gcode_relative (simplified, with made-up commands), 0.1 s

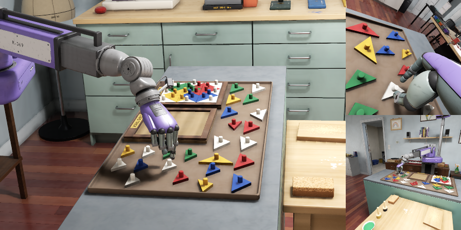R 604 -419 50, 0 0 -100, 51 -86 0, 8, tips 15 29 122, 15 66 123, 7 36 87, -9 31 78, -18 32 71. Base. Camera 631 -1771 688, -1 93 -37, 100 -2 -6

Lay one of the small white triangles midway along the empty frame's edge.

G91 G1 X-0.7 Y0.0 Z-6.8 A0.0 B0.0 C0.0 S5.3
M100 (thumb) -0.1 3.9 0.0
